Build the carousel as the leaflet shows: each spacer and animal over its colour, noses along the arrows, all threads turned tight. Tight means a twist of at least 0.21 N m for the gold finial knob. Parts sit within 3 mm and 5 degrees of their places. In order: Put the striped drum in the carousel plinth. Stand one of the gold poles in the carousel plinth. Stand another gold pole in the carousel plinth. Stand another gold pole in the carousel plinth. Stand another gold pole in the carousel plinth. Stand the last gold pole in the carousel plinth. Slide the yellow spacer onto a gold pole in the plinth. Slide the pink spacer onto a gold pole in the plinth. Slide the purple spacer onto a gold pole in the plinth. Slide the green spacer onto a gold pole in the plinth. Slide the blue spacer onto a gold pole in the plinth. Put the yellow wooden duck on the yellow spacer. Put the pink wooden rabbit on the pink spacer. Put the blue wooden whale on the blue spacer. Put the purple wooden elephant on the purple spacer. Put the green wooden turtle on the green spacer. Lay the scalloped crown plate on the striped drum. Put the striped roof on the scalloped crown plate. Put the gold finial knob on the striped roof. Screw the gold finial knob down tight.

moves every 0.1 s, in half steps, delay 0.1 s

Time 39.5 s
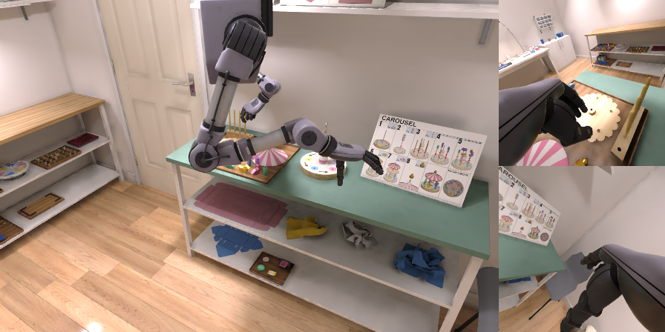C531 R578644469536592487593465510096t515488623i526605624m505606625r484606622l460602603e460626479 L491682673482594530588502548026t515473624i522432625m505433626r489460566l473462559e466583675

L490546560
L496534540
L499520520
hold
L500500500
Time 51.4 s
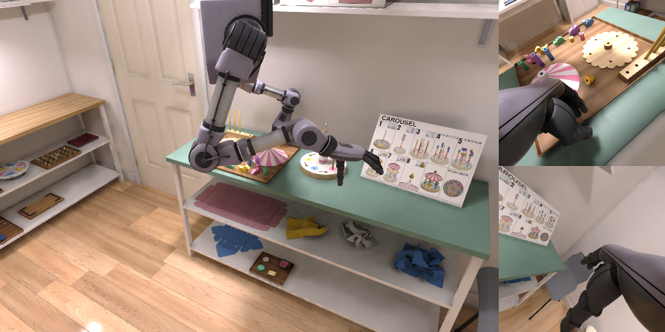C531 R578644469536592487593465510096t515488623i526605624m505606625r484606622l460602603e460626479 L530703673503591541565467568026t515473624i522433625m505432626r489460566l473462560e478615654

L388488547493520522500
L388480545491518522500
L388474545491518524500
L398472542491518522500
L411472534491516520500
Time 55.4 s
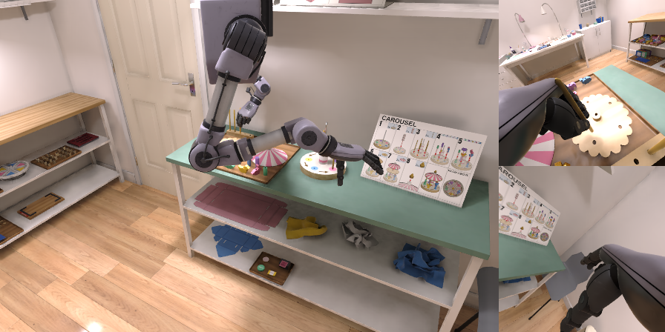C531 R578644469536592487593465510096t515488623i526605624m505606625r484606622l460602603e460626479 L482688668471594518555501583000t515461624i521445625m505448625r488459557l472461552e468577679

L529496381498438498500r500499499l500499499
L541498390498440498500
L556498394498440498500
L574496407500440496500
L585496417500440496500
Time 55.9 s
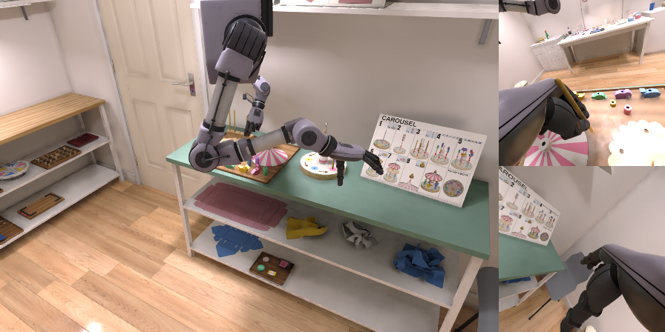C531 R578644469536592487593465510096t515488623i526605624m505606625r484606622l460602603e460626479 L491687637467595500503501600000t515461624i521445625m505448625r488457556l472460550e463580676

L599498432500442496500
L608498446500442498500
L614498461500440498500
L615498473500440496500
L617500479502442496500
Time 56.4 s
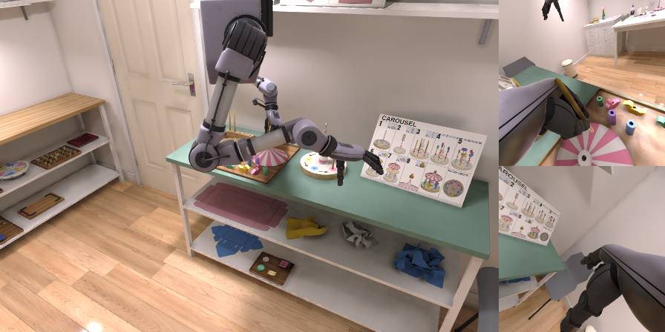C531 R578644469536592487593465510096t515488623i526605624m505606625r484606622l460602603e460626480 L519686620473595485451500587000t515461624i521445625m505448625r488457556l472460550e459593666

L619502483502442498500
L621506481502442498500
L617510483504442496500
L607518480504446496500
L589524482502452498500
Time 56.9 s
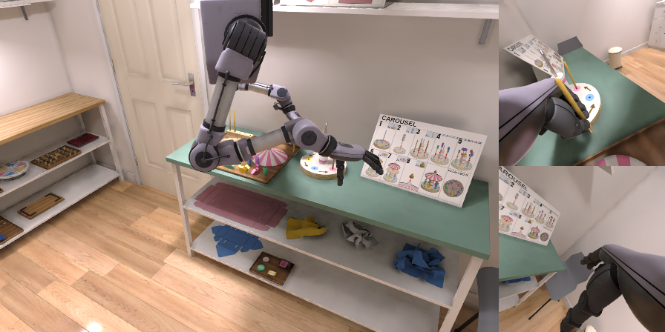C531 R578644469536592487593465510096t515488623i526605624m505606625r484606622l460602603e460626480 L551687614485596474413500549000t515461624i521445625m505448625r488457556l472460550e462613646

L565530485502462498500
L539532488504474500500
L518522493504486500500
hold
L500502500
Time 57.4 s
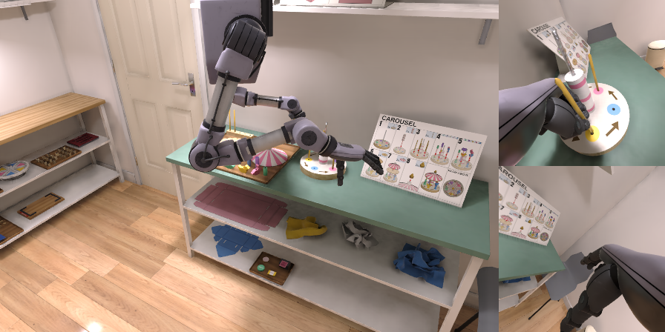C531 R578644469536592487593465510096t515488623i526605624m505606625r484606622l460602603e460626480 L566694610493596472402499521000t515461624i521445626m505448625r488457556l472460550e468625626

hold
hold
hold
L498506502502500496500
L496512502504500492500
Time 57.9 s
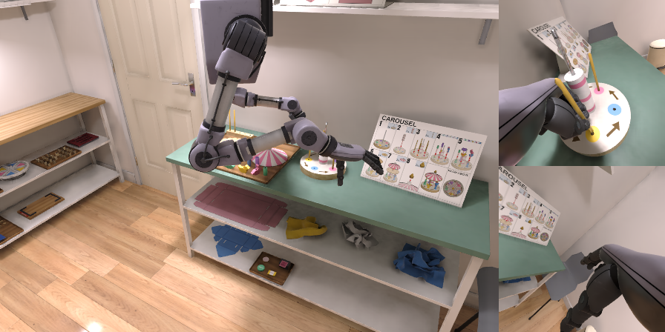C531 R578644469536592487593465510096t515488623i526605624m505606625r484606622l460602603e460626479 L566694610494596473402499520000t515461624i521445626m505448625r488457556l472460550e468626626

L496514502
L498512500500500496500
L500510500
L498510500
L500508500
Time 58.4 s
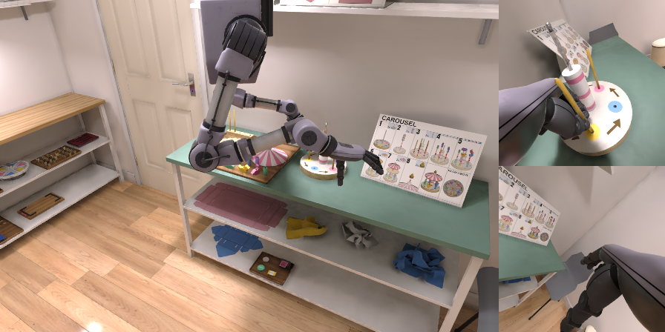C531 R578644469536592487593465510096t515488623i526605624m505606625r484606622l460602603e460626479 L566697611498597475402504520000t515461624i521445626m505448625r488457556l472460550e467625624

L502508500
hold
hold
hold
L500510500500500498500
